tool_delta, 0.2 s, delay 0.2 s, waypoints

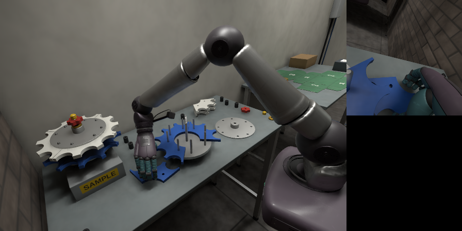R -114 492 500, 0 100 0, 8 0 -100, 66, tips 15 6 124, 21 87 125, 4 87 125, -12 88 122, -27 88 110. Base. Camera 1374, -4 48 88, 100 8 0

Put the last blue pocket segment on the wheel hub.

R500499518500499501484t500506500i500491500m500490500r500491500l499491500 B499500500
